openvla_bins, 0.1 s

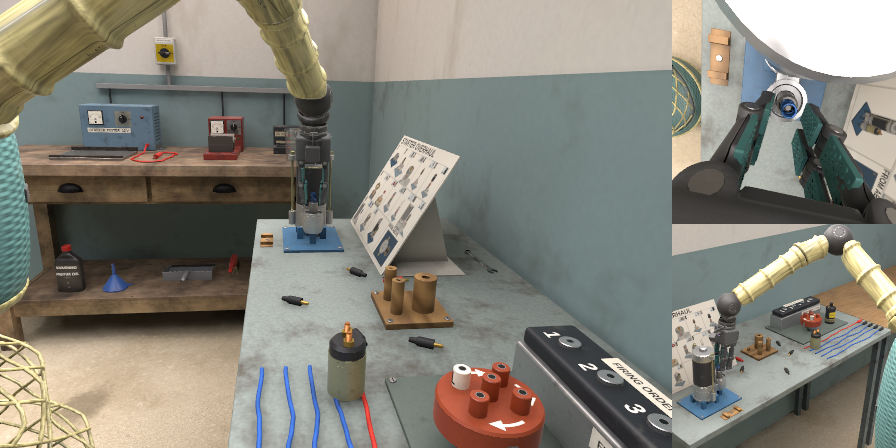R -56 -73 1120, -2 91 41, 100 2 0, 31. Base. Camera 392, 3 -96 -29

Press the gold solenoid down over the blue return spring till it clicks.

128 128 128 128 128 128 71 128 128 128
